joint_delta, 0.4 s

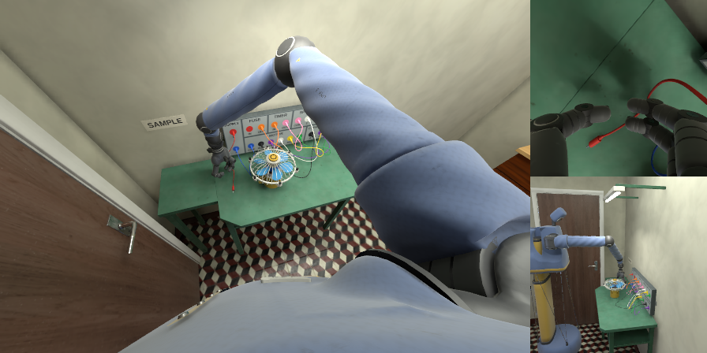R joints 93 1 -131 76 -52 13 -144, 811 70 39, -2 -3 -100, 67 -74 0, 22, tips 0 -23 158, 15 21 160, -15 21 160. Torso joints 862. Base. Head -12 53. Camera 132 -19 850, 59 -13 -80, -22 -98 0

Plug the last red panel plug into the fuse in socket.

R499537521606489433606501t500499501i500501500m500500500 B500500500
